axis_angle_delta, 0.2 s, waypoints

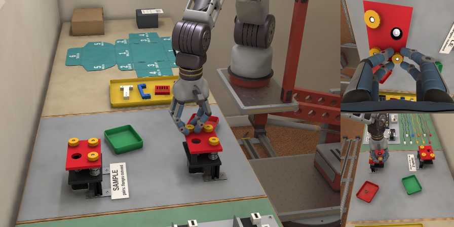R 637 456 917, -1 -1 -100, 99 13 -1, 13, tips 19 -14 146, 18 15 146, -18 15 147, -18 -15 146. Camera 839 1392 1502, -14 -86 -50, -99 16 0

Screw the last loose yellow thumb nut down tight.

position: 0.0 0.0 -0.1; rotation: 0.00 0.00 1.00 29.0; gripper: 2.3; thumb: 0.0 -0.7 0.0; index: 0.0 0.6 0.0; middle: 0.0 0.6 0.0; ring: 0.0 -0.6 0.0
